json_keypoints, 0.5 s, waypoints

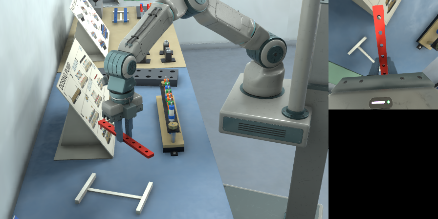R 372 551 145, 1 0 -100, -49 -87 0, 21. Base. Camera -135 1564 844, 31 -82 -48, -94 -35 -1
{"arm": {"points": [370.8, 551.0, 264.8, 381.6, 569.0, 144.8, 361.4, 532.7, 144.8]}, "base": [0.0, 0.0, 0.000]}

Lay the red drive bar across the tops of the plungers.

{"arm": {"points": [373.0, 495.4, 276.8, 382.9, 498.6, 156.8, 364.2, 491.3, 156.8]}}
